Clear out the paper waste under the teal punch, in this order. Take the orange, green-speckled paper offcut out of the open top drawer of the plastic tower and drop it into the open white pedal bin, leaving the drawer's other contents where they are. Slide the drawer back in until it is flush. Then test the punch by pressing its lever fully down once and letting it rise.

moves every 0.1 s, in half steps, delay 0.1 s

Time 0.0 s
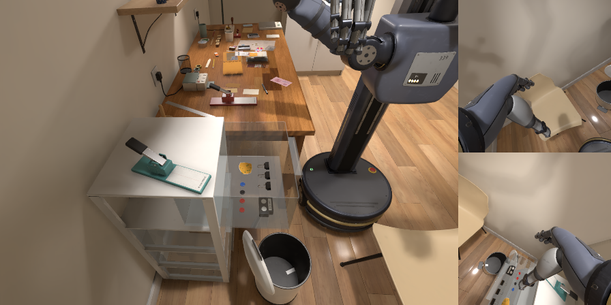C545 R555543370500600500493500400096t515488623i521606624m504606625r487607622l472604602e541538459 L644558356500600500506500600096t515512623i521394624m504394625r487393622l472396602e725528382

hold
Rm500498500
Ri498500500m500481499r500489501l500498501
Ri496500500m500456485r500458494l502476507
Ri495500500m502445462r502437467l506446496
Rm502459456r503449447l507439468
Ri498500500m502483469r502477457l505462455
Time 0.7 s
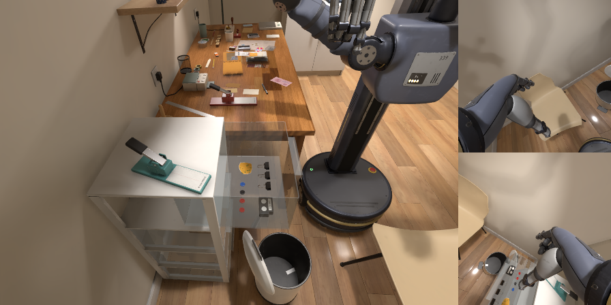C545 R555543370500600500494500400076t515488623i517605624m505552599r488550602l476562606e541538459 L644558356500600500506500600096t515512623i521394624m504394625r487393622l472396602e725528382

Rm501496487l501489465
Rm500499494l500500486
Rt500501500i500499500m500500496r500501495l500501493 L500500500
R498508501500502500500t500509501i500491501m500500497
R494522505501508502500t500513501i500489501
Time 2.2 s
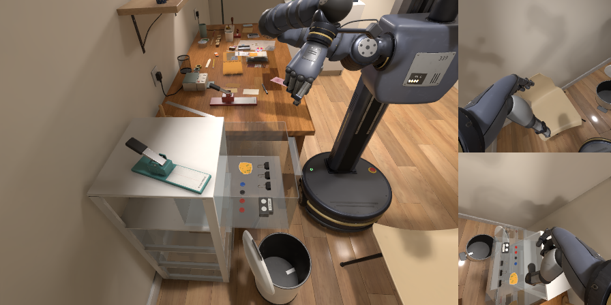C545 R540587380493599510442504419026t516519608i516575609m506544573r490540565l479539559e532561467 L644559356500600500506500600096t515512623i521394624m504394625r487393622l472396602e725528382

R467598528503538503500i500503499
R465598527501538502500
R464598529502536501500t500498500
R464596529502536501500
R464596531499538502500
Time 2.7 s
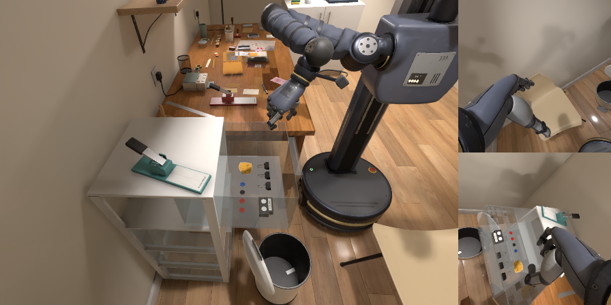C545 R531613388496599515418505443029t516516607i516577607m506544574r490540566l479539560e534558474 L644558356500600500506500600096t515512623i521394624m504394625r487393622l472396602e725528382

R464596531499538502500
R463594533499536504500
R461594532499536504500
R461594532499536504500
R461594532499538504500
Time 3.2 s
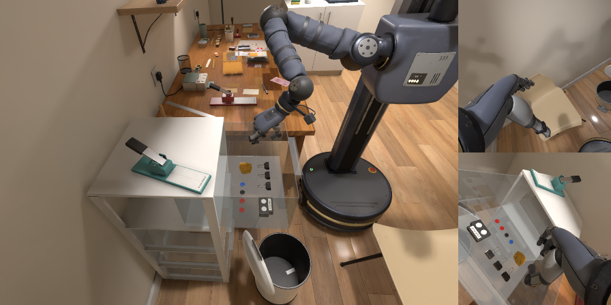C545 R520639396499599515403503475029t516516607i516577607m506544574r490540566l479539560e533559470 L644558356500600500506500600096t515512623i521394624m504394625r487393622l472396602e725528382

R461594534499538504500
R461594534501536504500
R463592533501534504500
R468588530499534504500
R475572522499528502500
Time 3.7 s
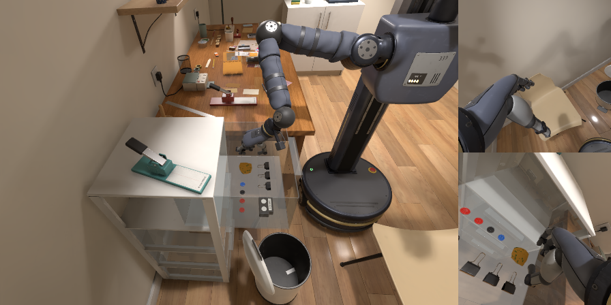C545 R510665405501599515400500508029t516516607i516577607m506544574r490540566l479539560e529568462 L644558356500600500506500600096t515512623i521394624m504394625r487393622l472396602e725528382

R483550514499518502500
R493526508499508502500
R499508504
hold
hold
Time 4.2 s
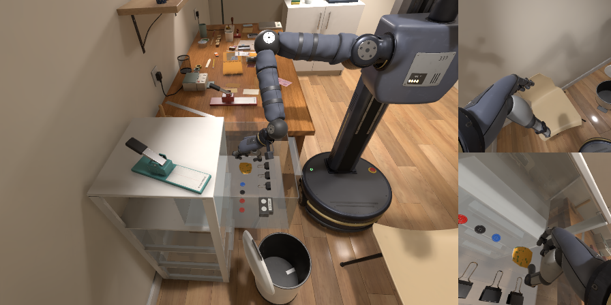C545 R507674408502599514402499520029t516516607i516577607m506544574r490540566l479539560e528575458 L644558356500600500506500600096t515512623i521394624m504394625r487393622l472396602e725528382

R500502500
R499514502500504500500
R501530504500506500500
R501546504500506500500
R501554504500506500500
R501550502500506500500
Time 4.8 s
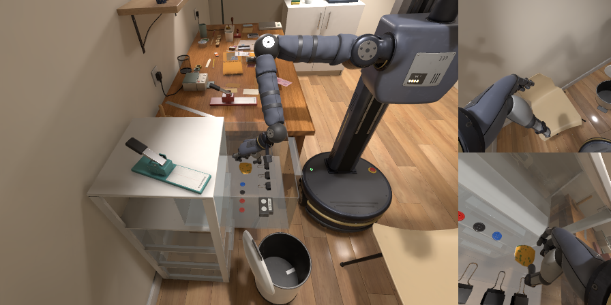C545 R507680409502599514403499523029t516516607i516577607m506544574r490540566l479539560e527579456 L644558356500600500506500600096t515512623i521394624m504394625r487393622l472396602e725528382

R499538502
R499520502
hold
hold
hold
hold
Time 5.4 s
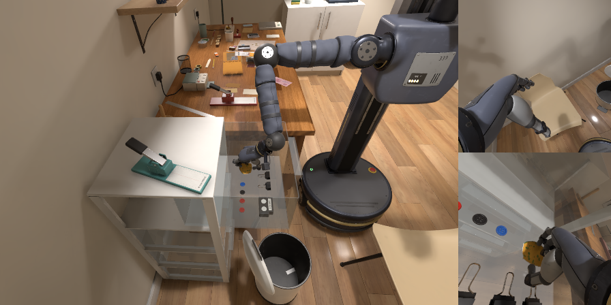C545 R507689409502599514403499525029t516516607i516577607m506544574r490540566l479539560e527584453 L644559356500600500506500600096t515512623i521394624m504394625r487393622l472396602e725528382

R500500500
R500502500
hold
R502502501
R502502501
R500502500
R500502500
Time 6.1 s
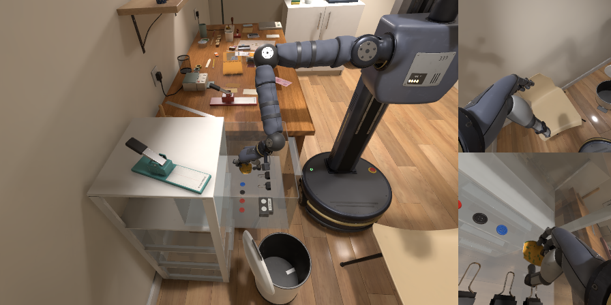C545 R507689409502599514403499525029t516516607i516577607m506544574r490540566l479539560e527585453 L644558356500600500506500600096t515512623i521394624m504394625r487393622l472396602e725528382

R500504500
hold
hold
Ri500501501
hold
hold
R500502500i499501501
R500504500
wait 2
R500506500
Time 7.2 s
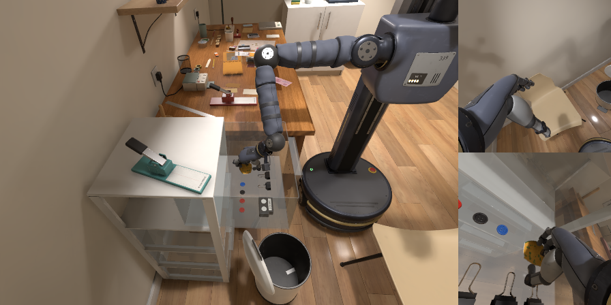C545 R507690409502599514403498525029t516516607i516577607m506544574r490540566l479539560e527585453 L644558356500600500506500600096t515512623i521394624m504394625r487393622l472396602e725528382

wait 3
Rt501508500i501492501
Rt502512500i502488501
hold
R500504500t500499499i499502500
Rt499497499i499503499m500500498r500500498l500500498
Rm500500497r500500497
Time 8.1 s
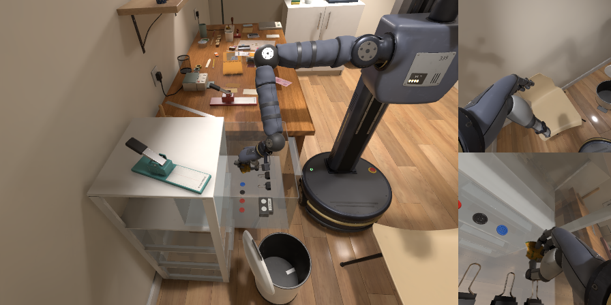C545 R507690409502599514403498525015t517525607i518567607m506544574r490540566l479539560e527585453 L644558356500600500506500600096t515512623i521394624m504394625r487393622l472396602e725528382

Rt501504499i501497500m500500497l501500497
Rt501505499i500496500m500500497r500500497
Rm500500497r500500497l501501498
R500504500t501504500i501496500m500500497l501501498
Rt501504500i501496500m500500497r500500497l500500498
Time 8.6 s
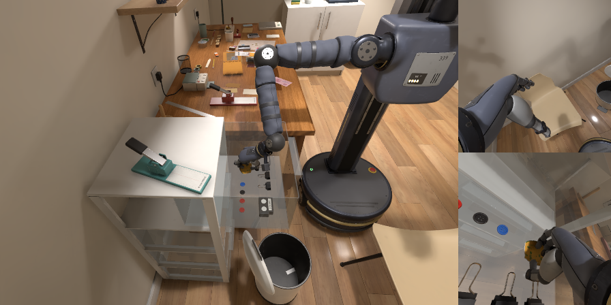C545 R507690409502599514403499525015t517526605i517567606m506544570r490540562l479539556e527585453 L644558356500600500506500600096t515512623i521394624m504394625r487393622l472396602e725528382

Rm500500497l500500498
Rt500504500i500496500m500500497r500501497l500500498
R502504501501500502500t500504500m500500497l500501498
Ri500496500r500501498l500501498
Ri500498500m500501498r500501498
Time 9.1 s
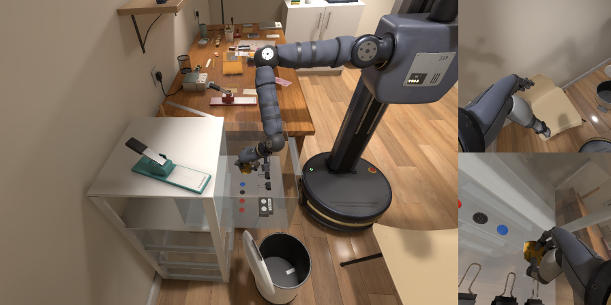C545 R507690409502599514403498525006t517531605i518562606m506544565r490541558l479540553e527586453 L644558356500600500506500600096t515512623i521394624m504394625r487393622l472396602e725528382

Ri500500501l500501499
Rt501499501i500502501m500500501r500501500l500500501
Rt500498501i499503501m500499503r500500502
Rm500499504r500500503l501499503
Rt500497501m500500504r500499504l501499503
Ri499503502m500500504l501499503
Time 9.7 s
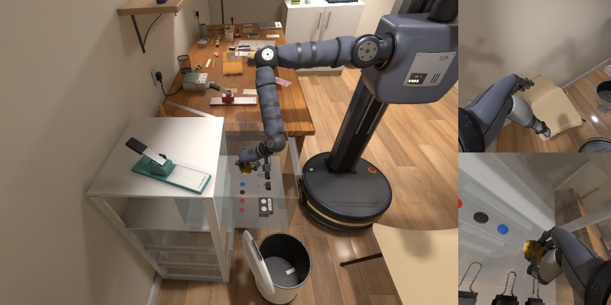C545 R507690409501599514403497525005t517533605i518561606m506544566r490541558l478541553e527586453 L644558356500600500506500600096t515512623i521394624m504394625r487393622l472396602e725528382

Rm500500503r500500503l500499503
R500498500m500500502r500500502
R500492500m500500502r500500502l500500502
R498488501t500499501i500501501m500499503r500499503l500500502
R499486502m500499503r500500502
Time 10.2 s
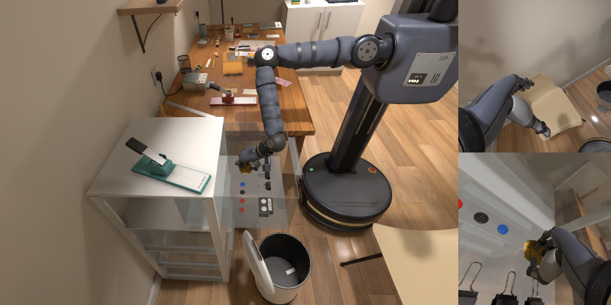C545 R507689409501599514403498525008t517530606i518564608m506544570r490541563l478539557e527585453 L644559356500600500506500600096t515512623i521394624m504394625r487393622l472396602e725528382

R502488501t499491501i499508500m500500502r500500502l500500502
R501490498t498487502i498514500m500501502
R500492500t498489501
Rt498493500
hold
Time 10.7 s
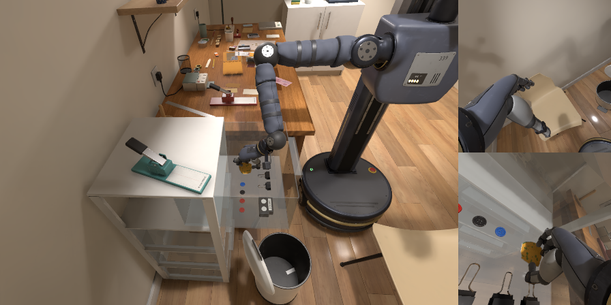C545 R507687409501599514403497525026t516519608i516576608m506544574r490541566l478539560e527583454 L644558356500600500506500600096t515512623i521394624m504394625r487393622l472396602e725528382

R500500500t501499500
Rt501500500
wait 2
R500504500
R498510501
R498512501
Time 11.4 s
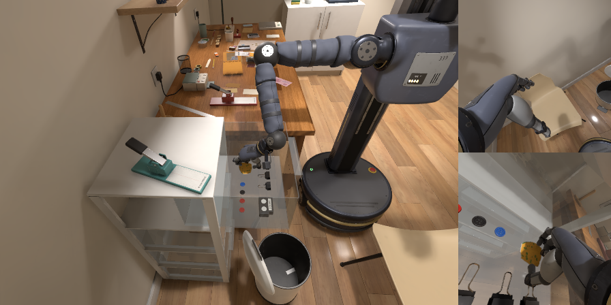C545 R507687409501599514403497525029t516516607i516578608m506544574r490541566l478539560e527584454 L644558356500600500506500600096t515512623i521394624m504394625r487393622l472396602e725528382

R498512499
R500508500
hold
hold
hold
R500500500
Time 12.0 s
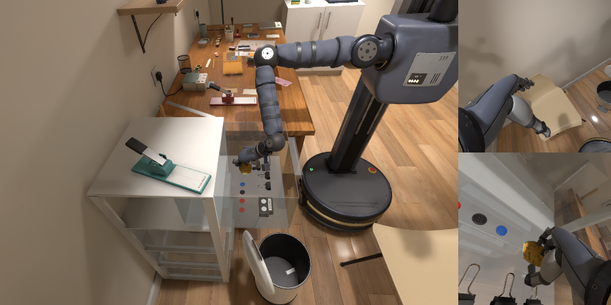C545 R507689409501599514403497525029t516516607i516578608m506544574r490541566l478539560e527585453 L644558356500600500506500600096t515512623i521394624m504394625r487393622l472396602e725528382

R500502500
R500504500
R500504500
R500504500
R500506500
hold
Rt501499500
hold
R499508502
hold
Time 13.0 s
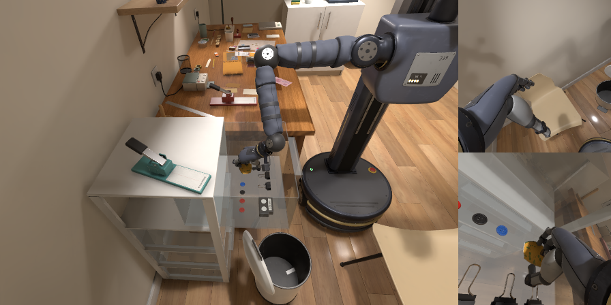C545 R507690409501599514403497525029t515516607i516578607m506544574r490541566l478539560e527586453 L644558356500600500506500600096t515512623i521394624m504394625r487393622l472396602e725528382

hold
Rt502508499i501492500
Rt502512500i501488501
R500506500i502488501
R500506500t500500499i500502500m500500499
Rt500499499i500501499m500500497r500500498l501500498
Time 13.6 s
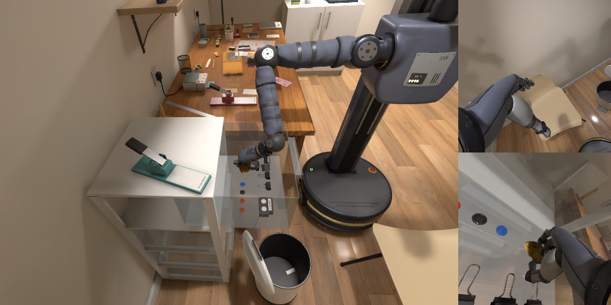C545 R506690409501599514403497526016t517525607i517568608m506544574r490541566l478539560e527586453 L644558356500600500506500600096t515512623i521394624m504394625r487393622l472396602e725528382

Rt500501499i500500499r500500497
R502506501m500500497l501500497
Rm500500497r500500497
Rt501503500i500497500m500500497l500500498
Rm500500497r499501498l500500498
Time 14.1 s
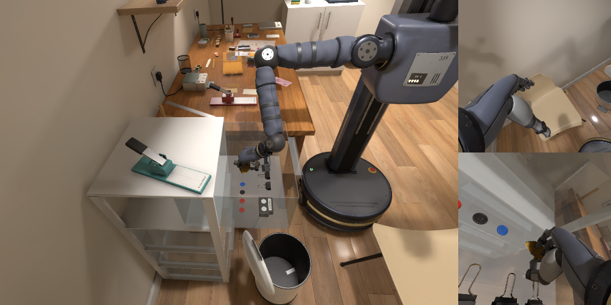C545 R507690409501599514403497526015t516526605i517568606m506544570r491540563l479539557e527586453 L644558356500600500506500600096t515512623i521394624m504394625r487393622l472396602e725528382

Rr499501498l500501498
Rt500503500i500498500
hold
Ri500498500
R499506502t500502501i500498501
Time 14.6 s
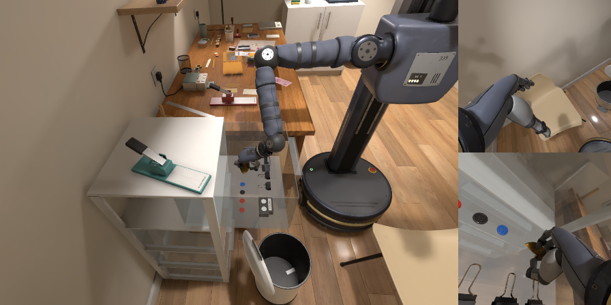C545 R507690409501599514403497525011t517528605i518565606m506544567r490541560l479540554e527586453 L644558356500600500506500600096t515512623i521394624m504394625r487393622l472396602e725528382

hold
Rt501502500i500498500
Rt501503500i500498500
hold
hold
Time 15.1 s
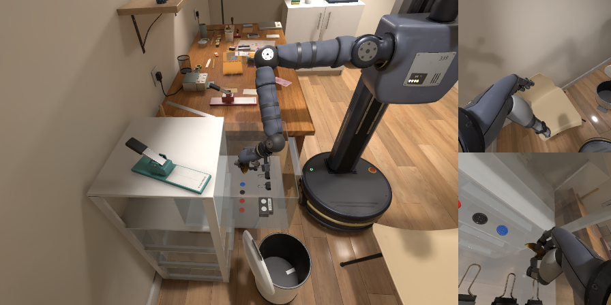C545 R507690409501599514403497525008t517530605i518563606m506544567r490541560l479540554e527586453 L644558356500600500506500600096t515512623i521394624m504394625r487393622l472396602e725528382

hold
Rt500502500i500498501
Rm500500501r500500501l500500501
hold
Rt500503500i500498501
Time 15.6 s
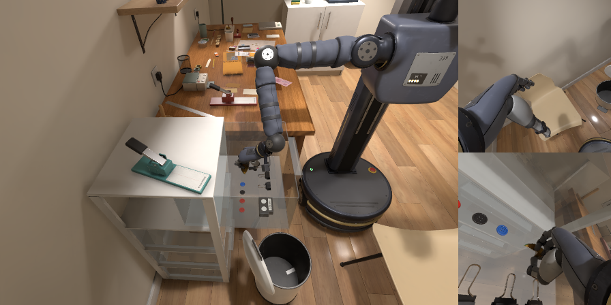C545 R506690409501599514403497526005t517532605i518561606m506544567r490541560l479540554e527586453 L644558356500600500506500600096t515512623i521394624m504394625r487393622l472396602e725528382

Rm500500501
R502504501
Rt501503499i500498500
Rt501504499i501497500
R500502500t501505499i501496500m500500499r500500499l501500499
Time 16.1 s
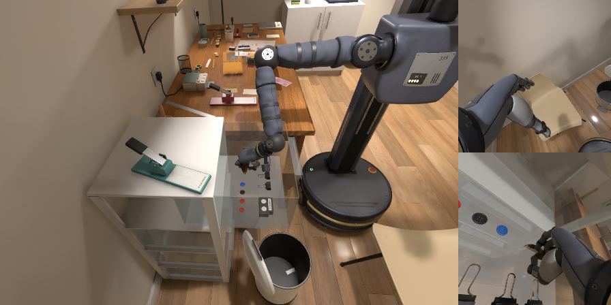C545 R507690409501599514403497525002t517534605i518559606m506544569r490541561l478540555e527586453 L644558356500600500506500600096t515512623i521394624m504394625r487393622l472396602e725528382

Rt500505499i500496500
Rt500505498i500496499m500500498
R502500501t500505498i500496499r500501499l500500499
Rt500506498i501495499m500501498r500501498
R500498500i501494498l500501498
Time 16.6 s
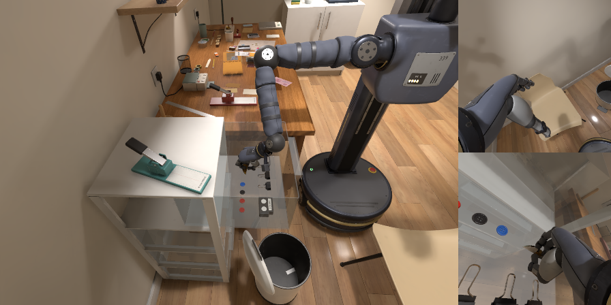C545 R506690409501599514403497525000t518538605i519555606m506544567r490541560l479540554e527586453 L644558356500600500506500600096t515512623i521394624m504394625r487393622l472396602e725528382

R500498500t500507497i501493497m500501498
R500496500t500507497r500501498
R500492500t500504499i501496499m500500498l500500499
R500484500t499502499i500497499r500501498l500500499
R500478500
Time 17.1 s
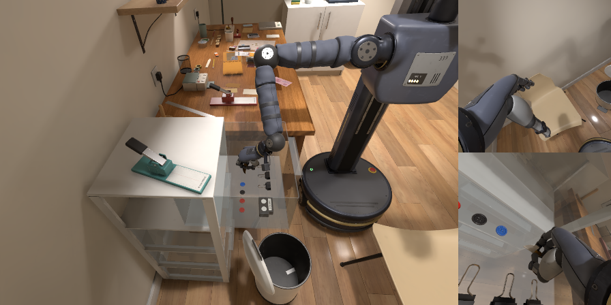C545 R507689409501599514403497525000t518540605i519554607m506545564r490543557l478541552e527585453 L644558356500600500506500600096t515512623i521394624m504394625r487393622l472396602e725528382

R500468500
R502462501t500504498i501496498
R502462501
R500468500
R500482500
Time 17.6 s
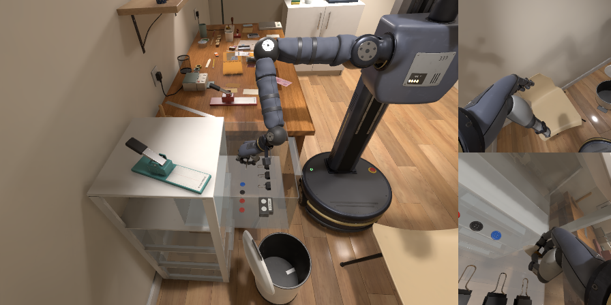C545 R507680409501599514403497525000t518539606i519554607m506545563r490543556l478541551e527579456 L644558356500600500506500600096t515512623i521394624m504394625r487393622l472396602e725528382

hold
hold
hold
R500488500
R500472500498498499500
R500454500498496499500
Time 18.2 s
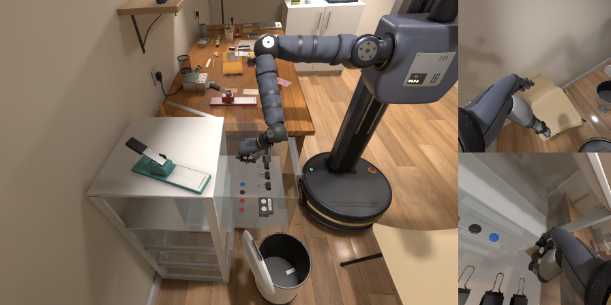C545 R507677409501599514403498525000t518539606i519554607m506545563r490543556l478541551e527577457 L644559356500600500506500600096t515512623i521394624m504394625r487393622l472396602e725528382

R501440502498492499500
R502422501496484501500
R505410497493476502500
R511408493491470502500
R517412486491466502500
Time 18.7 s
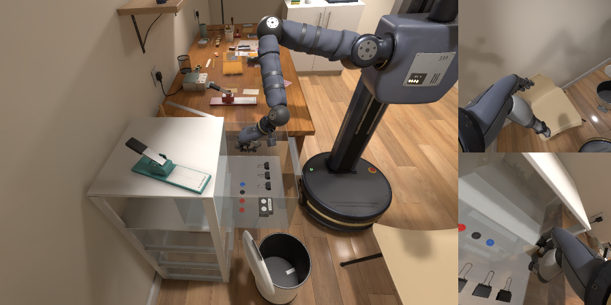C545 R507660409499599511401498514000t518539606i519554607m506545563r490543556l478541551e531563465 L644559356500600500506500600096t515512623i521394624m504394625r487393622l472396602e725528382

R524414476491464502500
R531416467494462500500
R538418455498462501500
R546420445499464502500t500504499
R551428434499466502500i501495497
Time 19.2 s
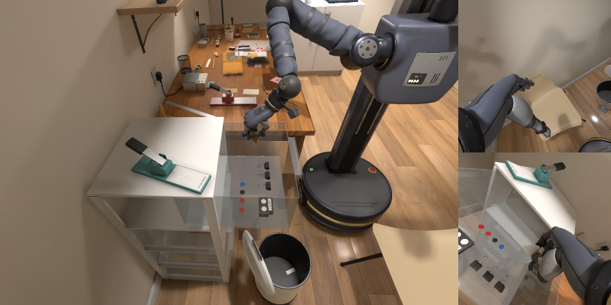C545 R514636401495600504402496480000t518539606i519554607m506545563r490543556l478541551e539549475 L644558356500600500506500600096t515512623i521394624m504394625r487393622l472396602e725528382

R556440425499466502500t501505498i501494496
R556452417500466500500t501506497i501493496
R555462412500468500500t501507496i501492495
R555474406498470499500t501508496i502492495
R557486406498472499500t501507496e456598424
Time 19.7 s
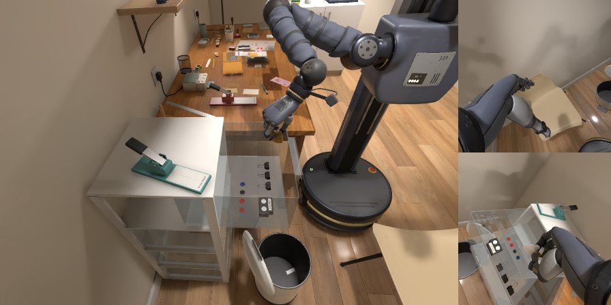C545 R529621381493600502413495451000t518540606i519553607m506545563r490543556l478541551e534554469 L644558356500600500506500600096t515512623i521394624m504394625r487393622l472396602e725528382

R555496412496474499500t501508496i501492495
R549504421496476499500t501508495i498492494
R553514428494476498500e494666415
R565528428492476498500t503510495i498491494e513642416
R576540435490476499500e520598433
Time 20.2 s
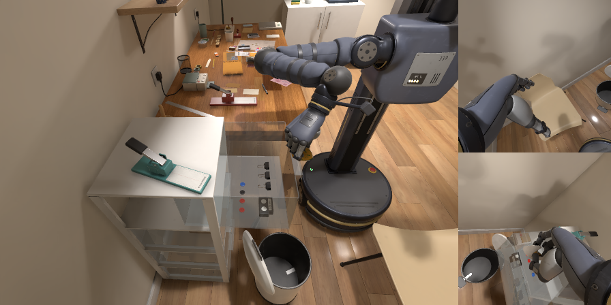C545 R544621358495600498428495431000t517541606i520552607m506545563r490543556l478541551e527590447 L644559356500600500506500600096t515512623i521394624m504394625r487393622l472396602e725528382

R582556456485478500500e519566464
R582570485483484501500t502508495i501492495e511544497
R578578513481488501500t502507496i501493496m500501499l500501499e507532519
R570582531481492501500t501504498i499496497e503522530
R562584544484496499500e507526533
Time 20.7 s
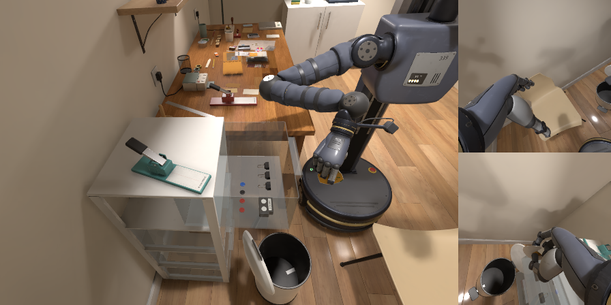C545 R564636349496599484441485421000t518541606i522552607m506545563r490543556l478542551e531608439 L644558356500600500506500600096t515512623i521394624m504394625r487393622l472396602e725528382

R555586548483500501500t502504498i500496497e509532534
R546592549483502501500
R539596545487502502500
R528600540488502505500
R516604532490502505500
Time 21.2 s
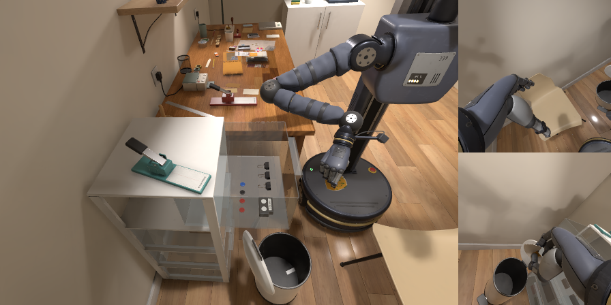C545 R578661361495595470441473424000t518540607i519553607m506545562r490543556l478542551e534618448 L644558356500600500506500600096t515512623i521394624m504394625r487393622l472396602e725528382

R506608523494502507500
R495610511496502507500e530546517
R485610500498502508500e529542507
R476606489502502507500t501506497e529540500
R468604480504502507500t501507496i501494496e529538492
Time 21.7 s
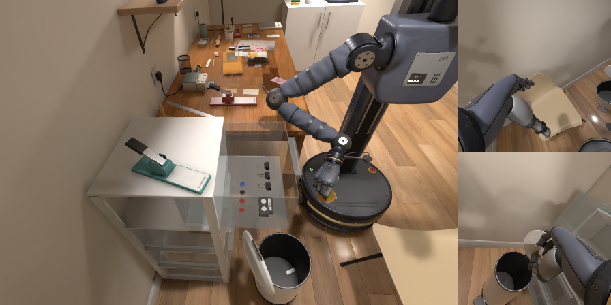C545 R579690366488593465442465427000t519540607i519553607m506545562r490543556l478542551e542631455 L644558356500600500506500600096t515512623i521394624m504394625r487393622l472396602e725528382

R462600472506500508500t501508496i501493496e528536483
R458596465507500506500t501509495i502492495e528536475
R456592460508500507500t501510495e531534467
R452588457510500507500t501511494i502491494
R448584451510500507500i500490493
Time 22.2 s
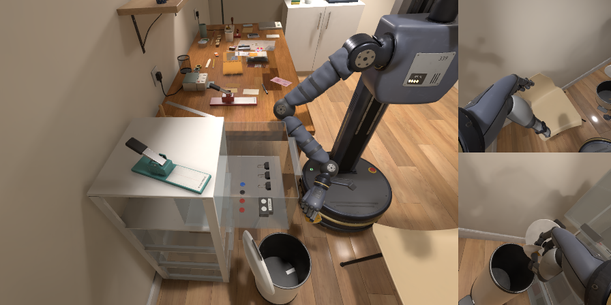C545 R568717358482594470444465425000t519541606i521552607m506545562r490543556l478542551e550642449 L644558356500600500506500600096t515512623i521394624m504394625r487393622l472396602e725528382

R446582449510498507500t502510494
R446578449510498507500i502490494
R448572449510500507500
R457558456511500505500
R468540467507500504500
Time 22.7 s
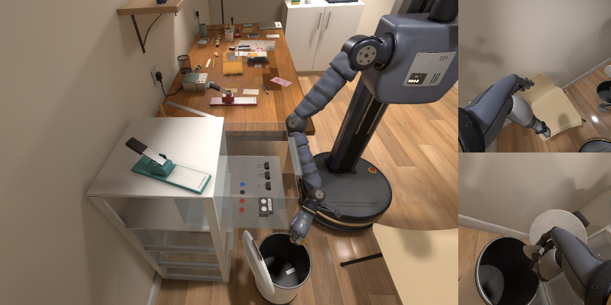C545 R554739345476595479447469421000t518541606i519552607m506545562r490543556l478542550e563650434 L644558356500600500506500600096t515512623i521394624m504394625r487393622l472396602e725528382

R479522481503500503500
R492510493
Rt503509495i502492495
R500498500t502505497i501495497
Rt502504497
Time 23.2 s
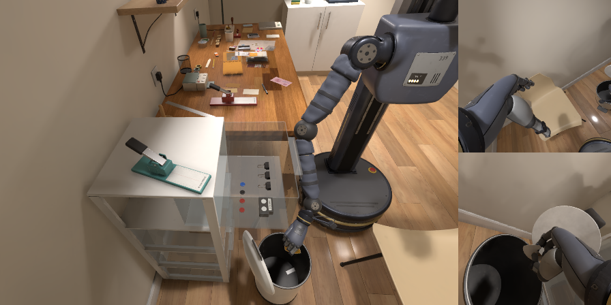C545 R550745340474595483448471420000t518541606i519553607m506545562r490543556l478542550e569652427 L644558356500600500506500600096t515512623i521394624m504394625r487393622l472396602e725528382

Rt501502499i501498499
Rt500501500i500499500
Rt499500500i500501500
Rt499498499i499502499
Rt500497499i500503499
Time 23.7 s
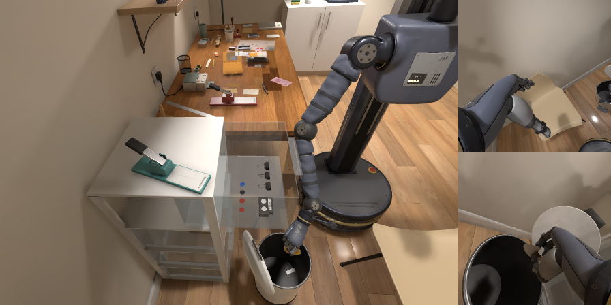C545 R550745340474595483447471420000t518539608i519554609m506545562r490543556l478542550e569652427 L644558356500600500506500600096t515512623i521394624m504394625r487393622l472396602e725528382

Rt500493499i499508499m500499503r500499502l500499502
Rt499484499i498517499m500498507r500500504l500499503
Rt498478499i497521499m500498508r500499504l500499504
Rt498486500i498513500m500499507r500497504l501498506
Rt499494500m500500505r500497504l501499503
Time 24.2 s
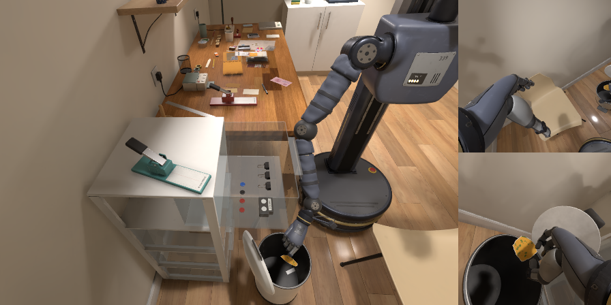C545 R550745340474595483447471420020t517523606i517571607m506543568r490543559l477541553e569652427 L644558356500600500506500600096t515512623i521394624m504394625r487393622l472396602e725528382

Rr500498504l501500502
Rm500500502r500500502l500500502
Rr500500502
Rr500500502
hold
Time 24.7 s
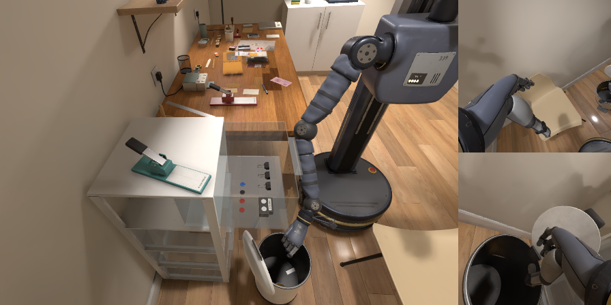C545 R550745340474595483447471420028t516517606i516577607m506543574r490540564l478540558e569652427 L644558356500600500506500600096t515512623i521394624m504394625r487393622l472396602e725528382

Rr500501501l501499501
hold
hold
hold
hold
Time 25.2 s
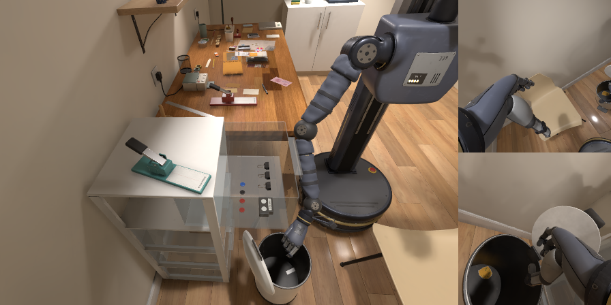C545 R550745340474595483447471420028t516517606i516577607m506543574r490540566l479539560e569652427 L644558356500600500506500600096t515512623i521394624m504394625r487393622l472396602e725528382

hold
Rt501500500i500500501
Rt501498506i500504508m499501507r500499502
Rt504490514i501514516m498507527r499499519l501497507
Rt500480516i502524515m498533545r498517545l500503530
Rt497475510i504522508m498555542r495552552l496531547
Rt498481503i505512501m498549523r498564534l492559536
